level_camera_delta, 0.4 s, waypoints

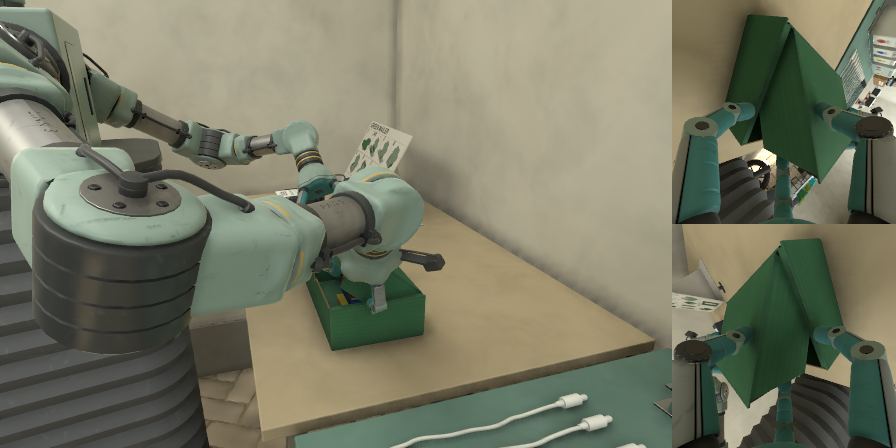R 34 314 617, -5 71 70, -69 49 -53, 75, tips 0 -47 146, 40 23 147, -38 23 147. L -21 313 843, 28 71 -65, 86 -48 -16, 75, tips 0 47 147, 39 -23 147, -37 -23 147. Base. Camera 441, -1 34 94, 100 3 0

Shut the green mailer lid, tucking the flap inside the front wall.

R491530497506500472485t500504500i499500499m502499499 L491530498507500472485t500496500i500500499m501501500 B500500500
